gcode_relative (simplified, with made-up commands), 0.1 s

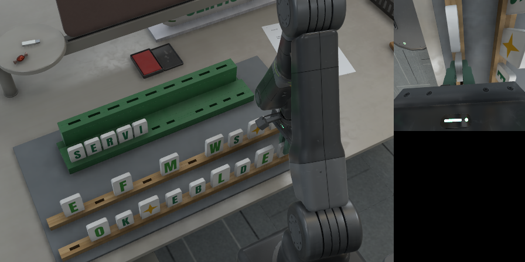R 389 -152 59, 0 0 -100, 100 2 0, 11. Base. Camera -278 451 1223, 56 -28 -78, -45 -89 0

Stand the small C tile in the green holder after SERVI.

G91 G1 X0.1 Y0.0 Z7.6 A0.0 B0.0 C0.0 S0.0
